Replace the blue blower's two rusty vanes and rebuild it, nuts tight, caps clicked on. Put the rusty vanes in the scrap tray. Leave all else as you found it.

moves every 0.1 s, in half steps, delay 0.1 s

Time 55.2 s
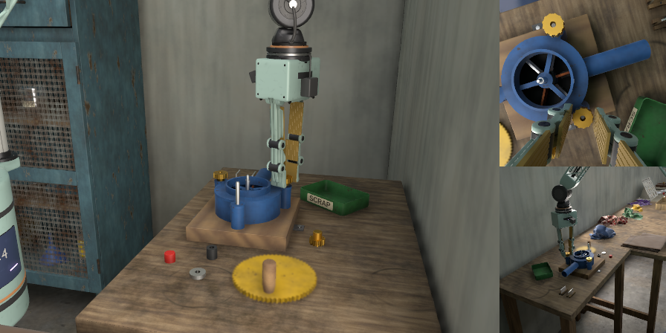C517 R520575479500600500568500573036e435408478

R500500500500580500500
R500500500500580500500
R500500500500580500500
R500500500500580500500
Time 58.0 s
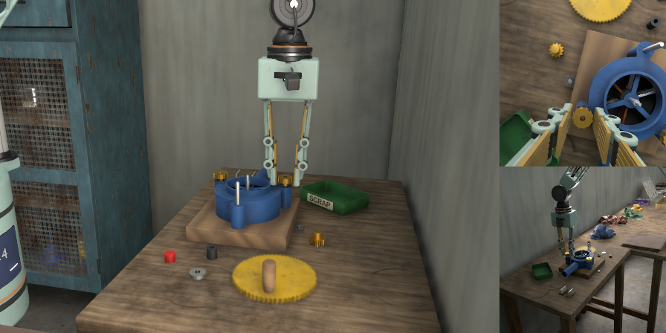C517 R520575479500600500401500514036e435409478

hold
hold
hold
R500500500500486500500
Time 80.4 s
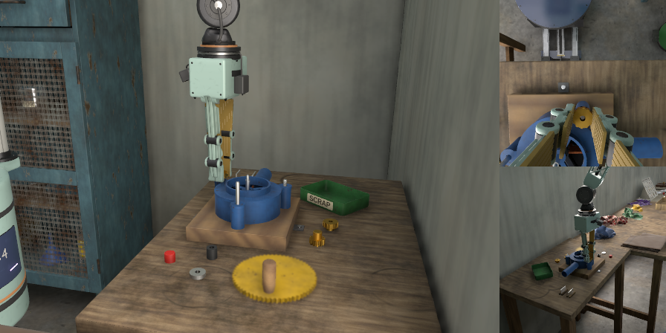C517 R484575487500600500537500593030e415396483

R501500502500504500500
R501502502500524500500
R500500500500546500500
R500500500500566500500
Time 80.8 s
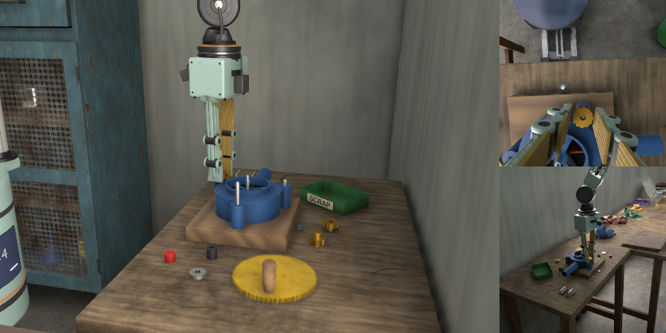C517 R484575487500600500544500590037e415396483

R500500500500576500500
R500500500500578500500
R500500500500578500500
R500500500500580500500
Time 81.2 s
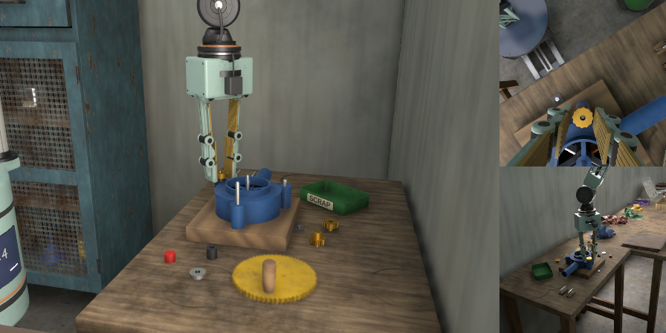C517 R484575487500600500584500555037e415395482

R500500500500580500500
R498500501500580500500
R500500500498580501500
R500500500498578501500
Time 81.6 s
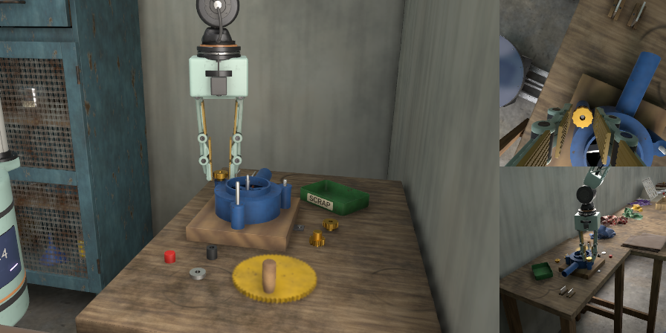C517 R484575487500600500600500497037e415395482

R500500500500578500500
R500500500500580500500
R500500500500580500500
R500500500500578500500
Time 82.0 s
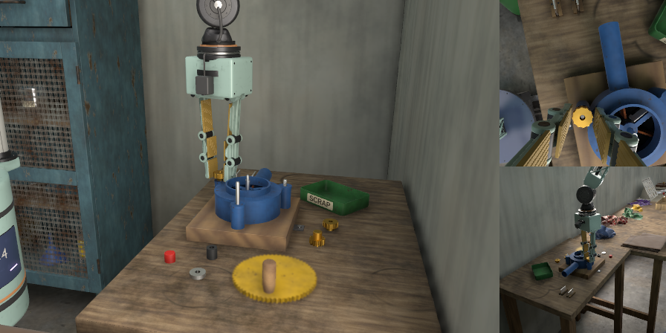C517 R484575487500600500581500441037e415395483

R500500500500578500500
R500500500500580500500
R500500500500580500500
R500500500500580500500
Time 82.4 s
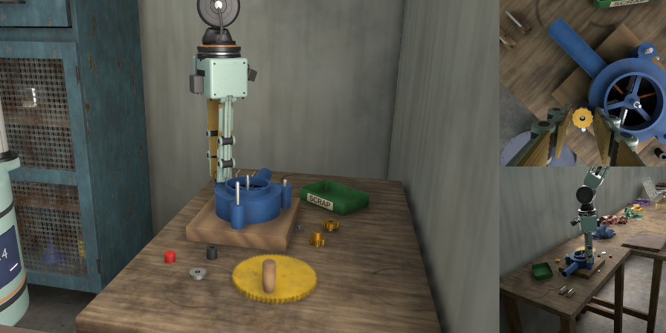C517 R484575487500600500533500406037e415395483

R500500500500578500500
R500500500500578500500
R500500500500580500500
R500500500500580500500
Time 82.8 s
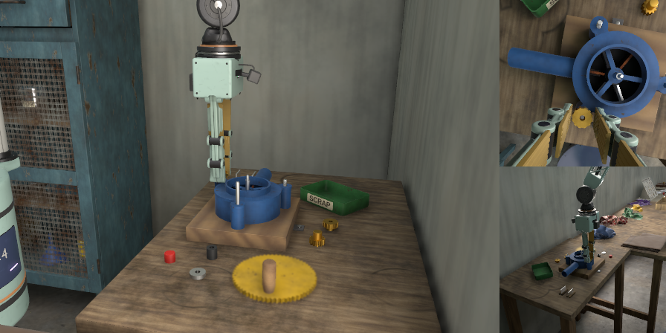C517 R484575487500600500474500403037e415395483

R500500500500578500500
R500500500500578500500
R500500500500580500500
R500500500500580500500
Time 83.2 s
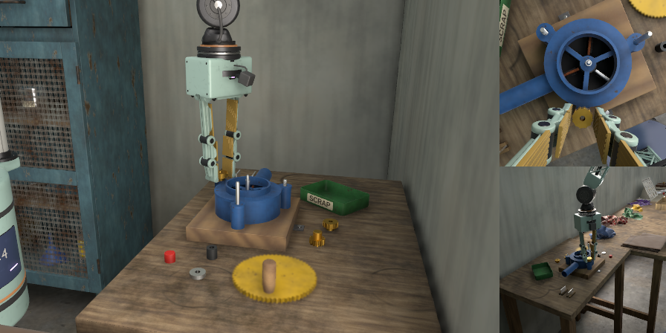C517 R484575487500600500424500435037e415395483

R500500500500580500500
R500500500500574500500
R500500500500566500500
R500500500500546500500
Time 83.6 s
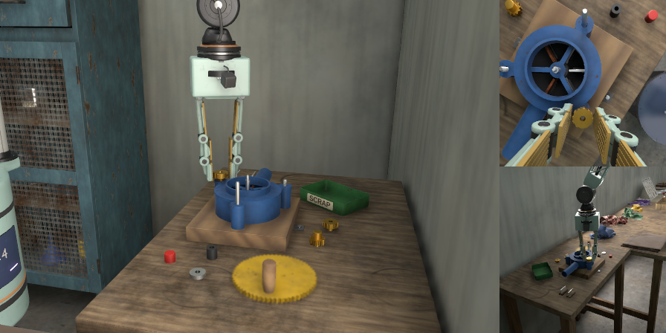C517 R484575487500600500401500489037e415395483

R500500500500522500500
hold
hold
R500500500500498500463
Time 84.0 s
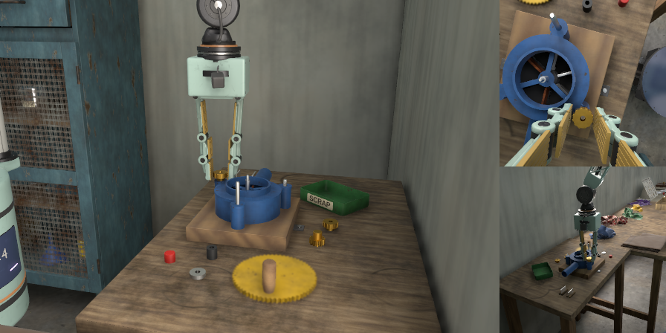C517 R484575487500600500401500511037e415395483

hold
hold
hold
hold
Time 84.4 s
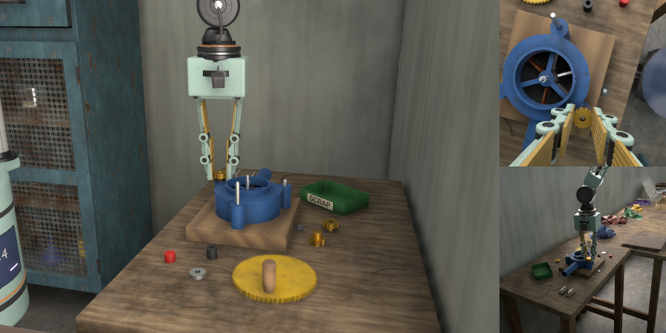C517 R484575487500600500401500510028e415395483

hold
R500500500500486500500
R500500500500460500500
R500500500500438500500
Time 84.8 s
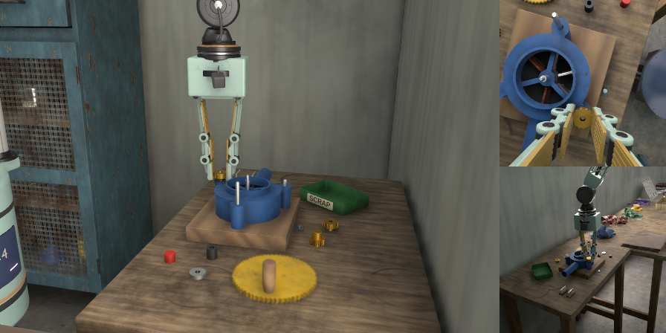C517 R484575487500600500400500506028e415395483

R500500500500428500500
R500500500500422500500
R500500500500420500500
R500500500500418500500
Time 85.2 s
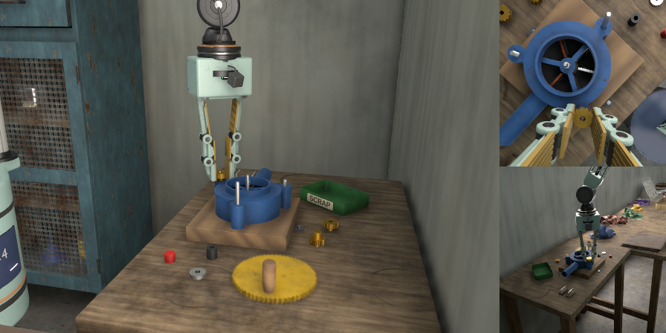C517 R484575487500600500410500456028e415395483

R500500500500418500500
R500500500500420500500
R500500500500420500500
R500500500500418500500
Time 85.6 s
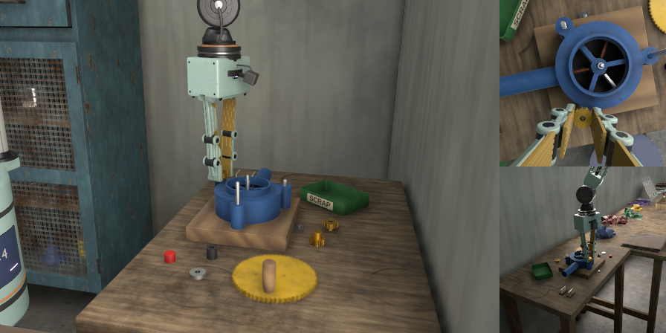C517 R484575487500600500452500412028e415395483

R499500498500418500500
R499500498500420500500
R499500498500420500500
R499500498500420500500
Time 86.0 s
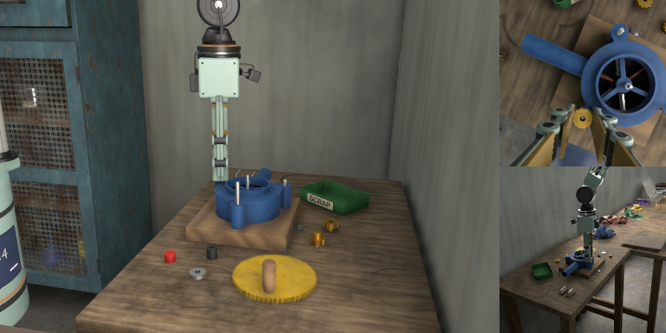C517 R485575487500600500512500401028e415395483

R499500498500420500500
R499500498500420500500
R499500498500418500500
R499500498500418500500
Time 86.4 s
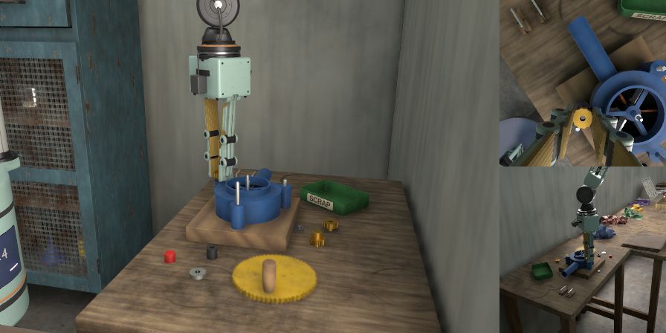C517 R484575487500600500566500425028e415395483

R499500498500420500500
R499500498500420500500
R499500498500420500500
R499500498500420500500
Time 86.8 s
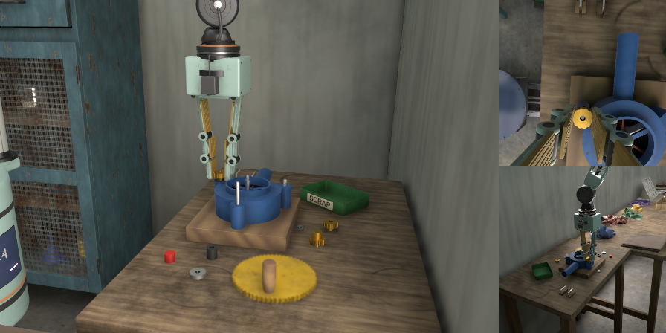C517 R484575487500600500597500477028e415395483

R499500498500418500500
R499500498500418500500
R501500497500420500500
R501500497500420500500
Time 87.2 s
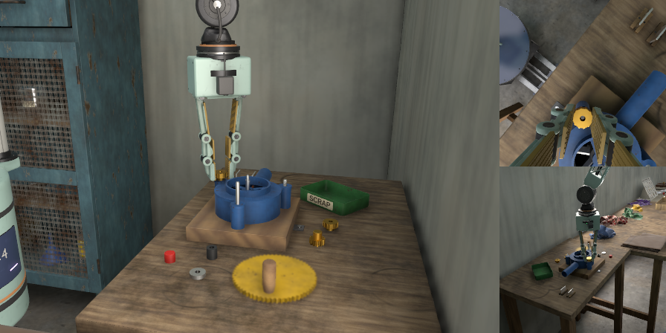C517 R484575487500600500592500538028e415395483

R501500497500420500500
R501500497498418501500
R501500497498420501500
R501500497500428500500
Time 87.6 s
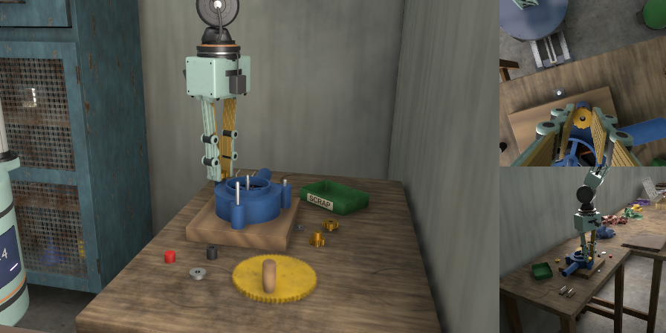C517 R484575487500600500554500584028e415395482

R501500497500438500510
R502500499499462498508
hold
hold
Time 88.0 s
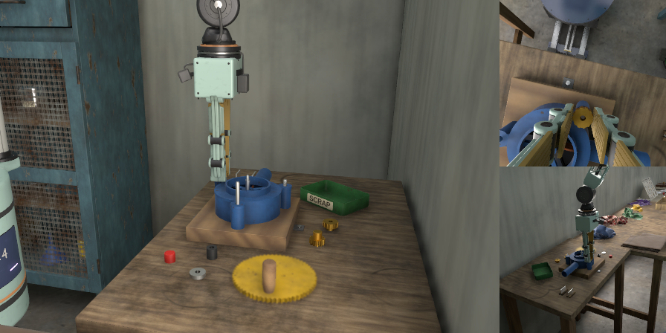C517 R484575487500600500512500599037e415395482

hold
hold
R500500500500528500500
R500500500499554503500
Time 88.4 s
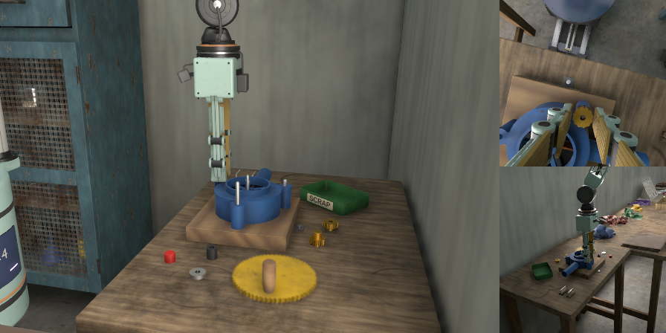C517 R485575487501600500514500599036e415395483

R498500501501570502500
R500500500500578500500
R499498498499580498500
R500500500500580500500
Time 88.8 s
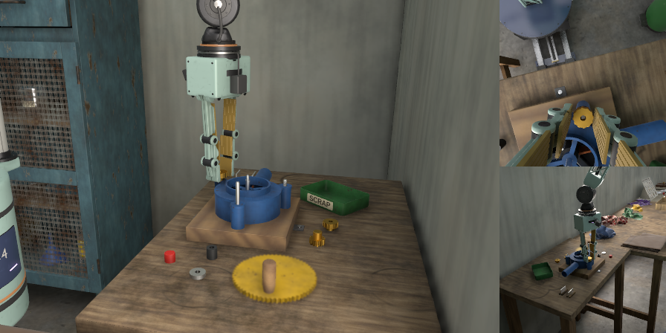C517 R484575487500600500563500577036e415395483

R500500500500582500500
R500500500500582500500
R500500500500580500500
R500500500500580500500
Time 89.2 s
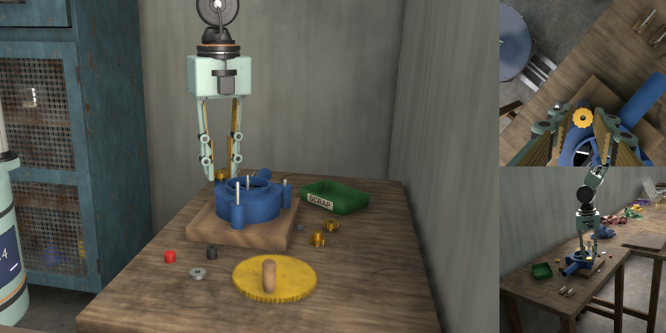C517 R484575487500600500596500526036e415395483

R500500500500580500500
R500500500500580500500
R500500500500582500500
R500500500500582500500
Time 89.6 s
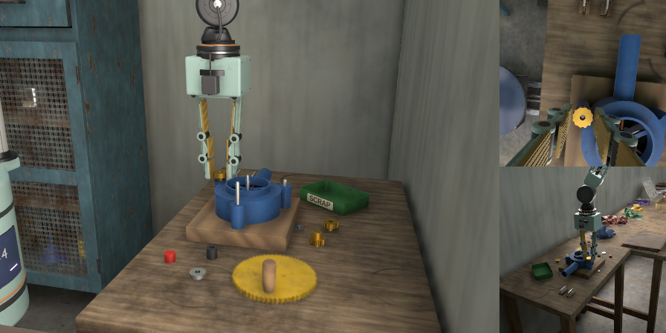C517 R484575487500600500594500466036e415395483

R500500500500580500500
R500500500500580500500
R500500500500580500500
R500500500500580500500
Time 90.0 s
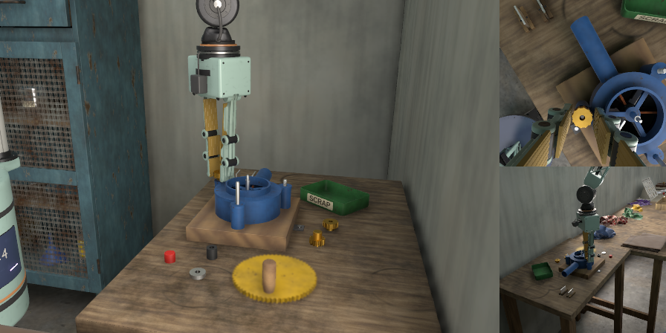C517 R484575487500600500557500418036e415395483

R500500500500580500500
R500500500500580500500
R500500500500582500500
R500500500500582500500
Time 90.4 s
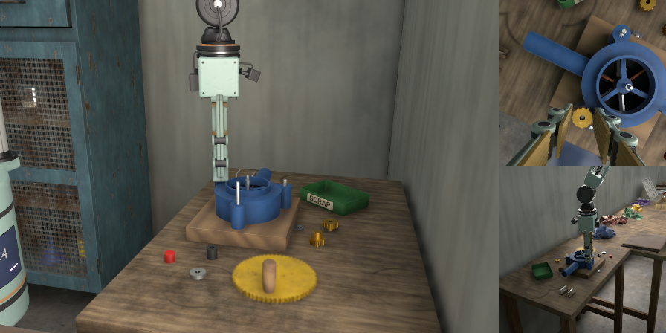C517 R484575487500600500500500400036e415395483

R500500500500580500500
R500500500500580500500
R500500500500580500500
R500500500500580500500
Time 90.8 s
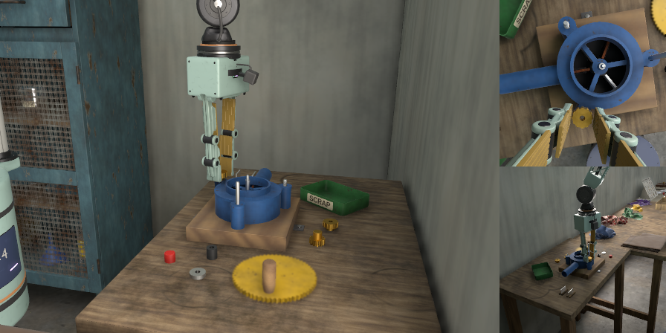C517 R484575487500600500442500418036e415395483

R500500500500580500500
R500500500500580500500
R500500500500582500500
R500500500500578500500
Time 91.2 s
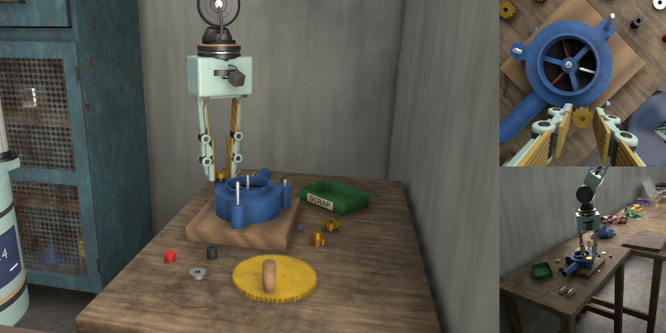C517 R484575487500600500406500466036e415395483

R500500500500568500500
R500500500500550500464
hold
R500500500500504500500
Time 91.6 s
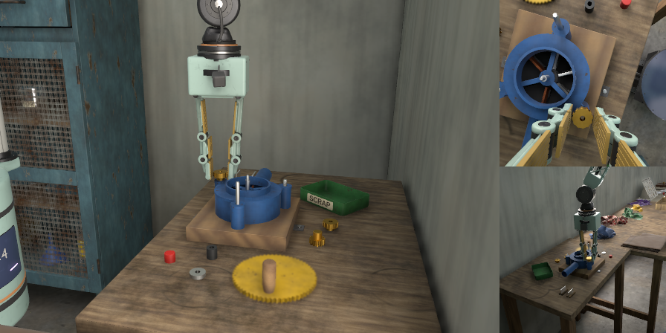C517 R484575487500600500401500511035e415395483

hold
R500500500
hold
R500500500500486500500
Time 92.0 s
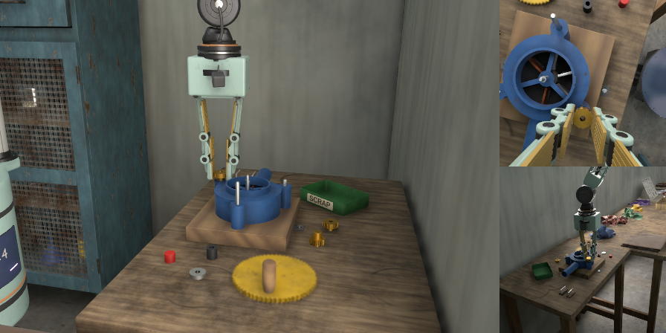C517 R484575487500600500401500511028e415395483

R500500500500460500500
R500500500500438500500
R500500500500426500500
R500500500500422500500
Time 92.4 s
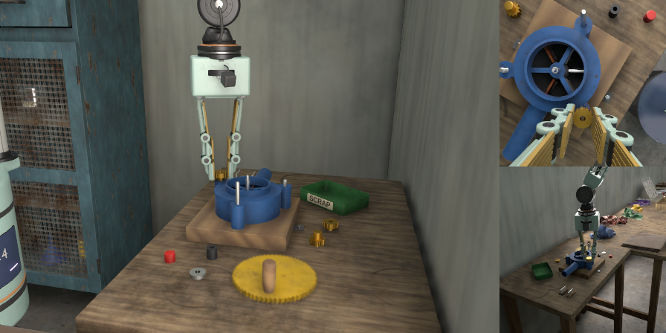C517 R484575487500600500403500477028e415395483

R500500500500420500500
R500500500500420500500
R500500500500420500500
R500500500500418500500
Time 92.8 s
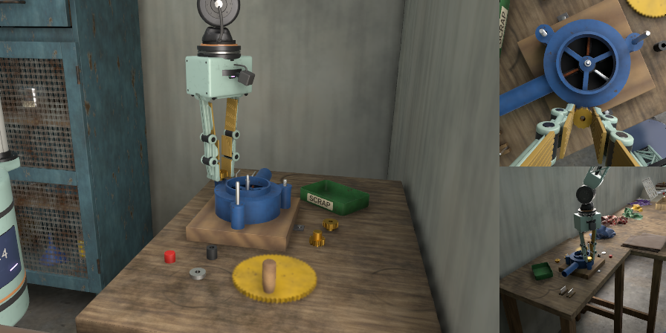C517 R485575487500600499433500426028e415395483

R498500501500418500500
R498500501501420502500
R497500499501420502500
R497500499500420500500
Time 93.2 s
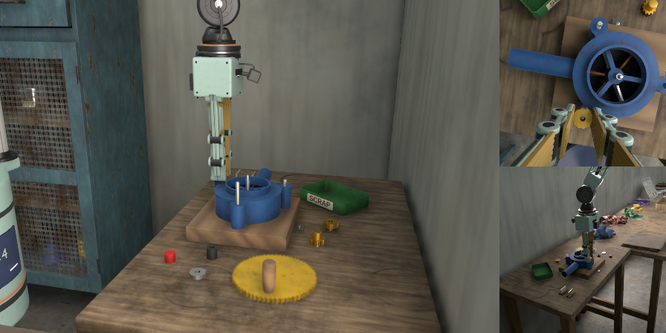C517 R485575487500600500489500401028e415395483

R497500499500420500500
R499500498501418502500
R499500498501418502500
R499500498500420500500
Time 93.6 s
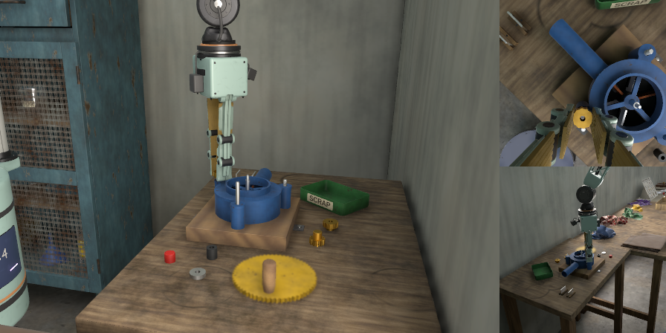C517 R485575487500600500548500412028e415395483

R499500498500420500500
R499500498500420500500
R499500498500420500500
R499500498498420501500
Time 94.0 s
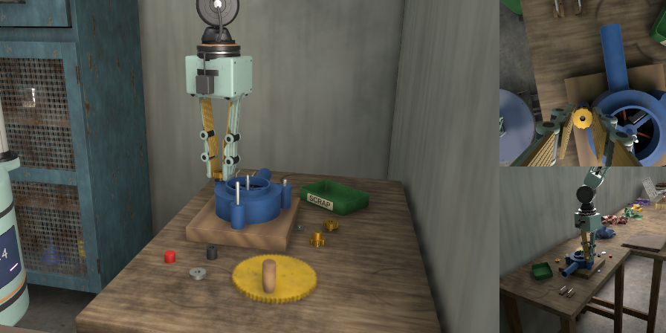C517 R484575487500600500590500456028e415395483

R499500498498418501500
R499500498500418500500
R499500498500420500500
R499500498500420500500
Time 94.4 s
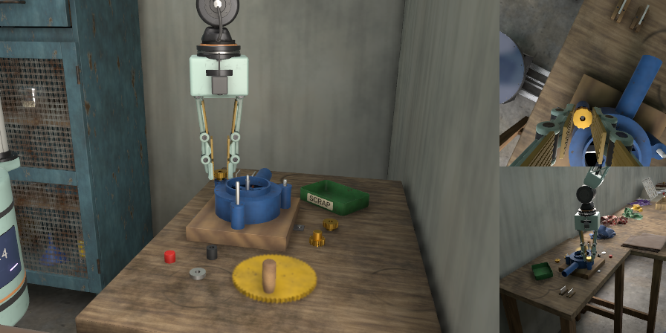C517 R484575487500600501599500516028e415395483

R501500497498420501500
R501500497500420500500
R501500497500418500500
R501500497500418500500
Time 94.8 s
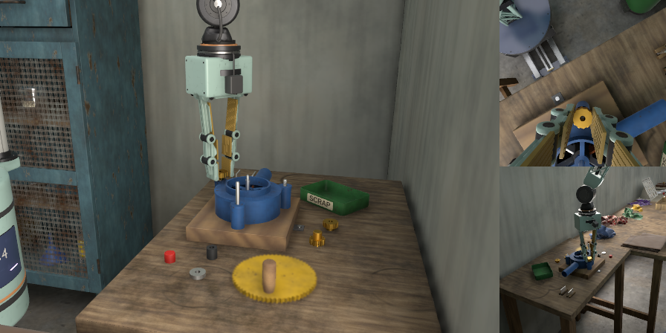C517 R484575487500600501572500569028e415395482

R501500497499420498500
R501500497499428498500
R502500499499438498510
R502500499500464500508
